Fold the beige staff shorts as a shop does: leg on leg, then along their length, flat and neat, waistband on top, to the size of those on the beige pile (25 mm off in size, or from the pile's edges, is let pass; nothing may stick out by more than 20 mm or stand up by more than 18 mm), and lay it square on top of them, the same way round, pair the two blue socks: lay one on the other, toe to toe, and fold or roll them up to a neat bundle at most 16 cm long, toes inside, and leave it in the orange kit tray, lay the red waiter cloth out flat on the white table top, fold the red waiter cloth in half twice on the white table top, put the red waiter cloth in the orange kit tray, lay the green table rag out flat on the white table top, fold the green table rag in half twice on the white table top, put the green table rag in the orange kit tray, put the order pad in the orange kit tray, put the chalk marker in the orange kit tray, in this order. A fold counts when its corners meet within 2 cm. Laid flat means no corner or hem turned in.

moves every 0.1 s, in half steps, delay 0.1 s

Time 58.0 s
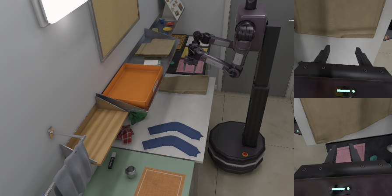C537 R578782756487599504406486530033e671755752 L562782706486599504594514470070e637755653

R480554502500500496500 L482554510500500496500
R480552502499500494521 L482554510499500494500
R483552501498500496500 L485552512
R483552501499500497508 L488552511499500497500
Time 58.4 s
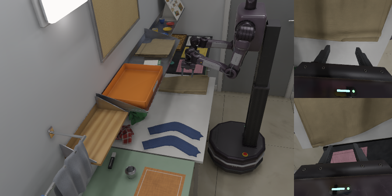C537 R573795757491600503405490530055e668755752 L558795708490599503595510470070e632754652

R485552502499500497500 L486552510500498496500
R483552504498500496507 L485552512500498496500
R482552503498500496500 L484552511499500497500
R482552503499500497500 L485552509498500496500
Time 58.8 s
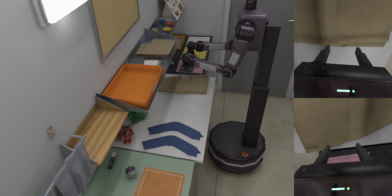C537 R569807758494600502405494530070e664755751 L554807711494600502595507470070e626753652

R483548504499500497500 L487548506498500496500
R488542504498500496500 L490542505499500497500
R491540504499500497500 L489542503500500496500
R489542503499500497500 L489542503
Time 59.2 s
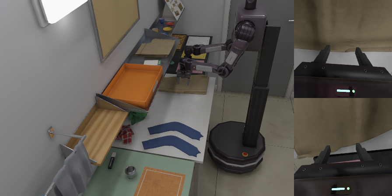C537 R565818759497600501405497530070e658753751 L551818713497600500595503470070e619751653

R489544503498500496500 L488542504499500497500
R489540503499500497500 L488540504499500497500
R493530503 L493530503
R499518502500500500500 L500518500500500500500
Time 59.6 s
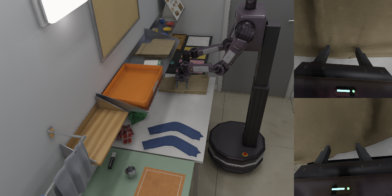C537 R562827759500600500405500530070e651751751 L548827714500600500595500470070e613748656

R503512499 L504514498
R504514498 L504514498
R503516499 L502514497
R500512500 L501512498
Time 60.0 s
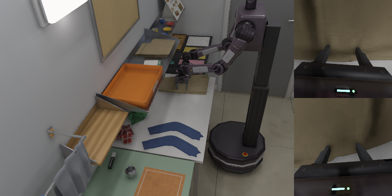C537 R563831759500600500405500530070e650751752 L548831714500600500595500470070e611747656

R501506498
R503502499 L503502499
hold
hold
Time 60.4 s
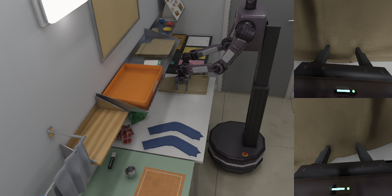C537 R562832759500600500405500530070e649750752 L548832714500600500595500470070e611747657

hold
R503504499500500500490 L503504499500500500490
hold
hold
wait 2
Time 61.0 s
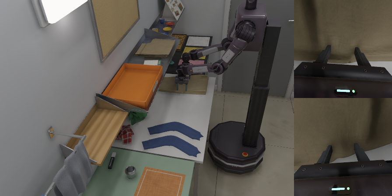C537 R562832759500600500405500530061e649750752 L548832714500600500595500470060e610747657

hold
R502502501500500500492 L504502498500500500492
hold
hold
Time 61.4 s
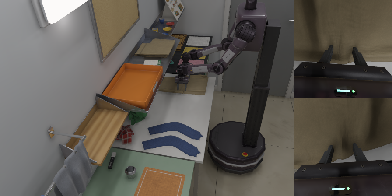C537 R562832759500600500405500530053e649750752 L548832714500600500595500470053e611747657

R503502499
R503504499500500500490 L502504497500500500490
hold
L504502498
hold
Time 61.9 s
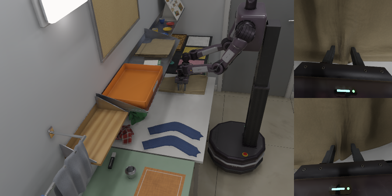C537 R562832759500600500405500530043e649750752 L548832714500600500595500470043e610747657

hold
R503502499500500500492 L504504498500500500491
hold
hold
hold
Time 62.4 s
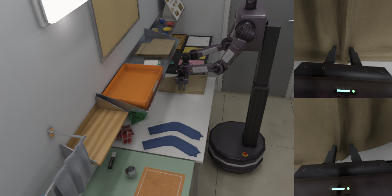C537 R562832759500600500405500530035e649750752 L548832714499600500595501470034e611747657

R503504499501500498490 L504502498498500499491
hold
R504504500500500500500 L502504497500500500500
hold
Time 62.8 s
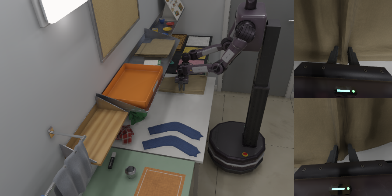C537 R562832759500600500405500530026e648750752 L548832714500600500595500470026e610747657

L504502498
R503504499500500500490 L504504498500500500490
R503504499500500500490 L504504498500500500490
hold
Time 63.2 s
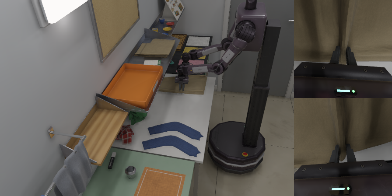C537 R562832759500600500405500530017e649750752 L548832714499600500595501470017e611747657

R504504500
R504504500501500498492 L501502498500500500492
R504504500501500498492 L502502497500500500492
R504504500500500500492 L502504497500500500494
L504504498500500500494
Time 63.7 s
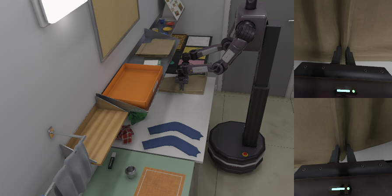C537 R562832759500600500405500530017e649750752 L548832714499600500595501470012e611747657

L504504498498500499494
R503504499501500498494
R503504499501500498494 L501504498500500500500
hold
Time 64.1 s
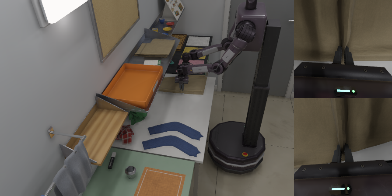C537 R562832759500600500405500530008e649750752 L548832714500600500595500470007e610747657

hold
hold
hold
hold
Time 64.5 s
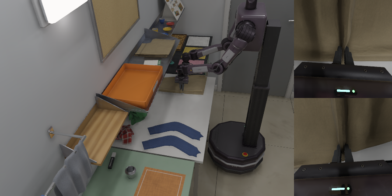C537 R562832759500600500405500530008e649750752 L548832714500600500595500470007e610747657

hold
hold
hold
hold
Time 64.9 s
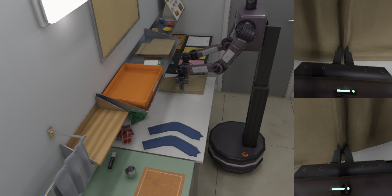C537 R562832759500600500405500530008e649750752 L548832714500600500595500470007e610747657

hold
hold
hold
hold
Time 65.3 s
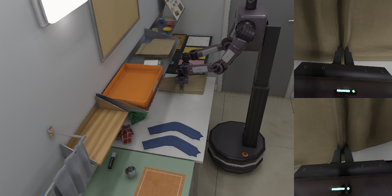C537 R562832759500600500405500530008e649750752 L548832714500600500595500470007e610747657

hold
hold
hold
hold
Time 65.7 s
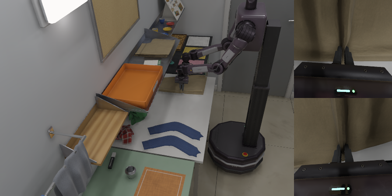C537 R562832759500600500405500530008e649750752 L548832714500600500595500470007e610747657

hold
hold
hold
hold
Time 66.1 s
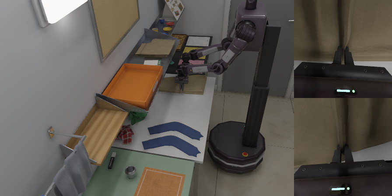C537 R562832759500600500405500530008e649750752 L548832714500600500595500470007e610747657

hold
hold
hold
hold
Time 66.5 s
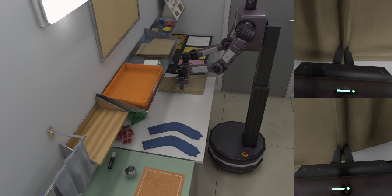C537 R562832759500600500405500530008e649750752 L548832714500600500595500470007e610747657

hold
hold
hold
hold
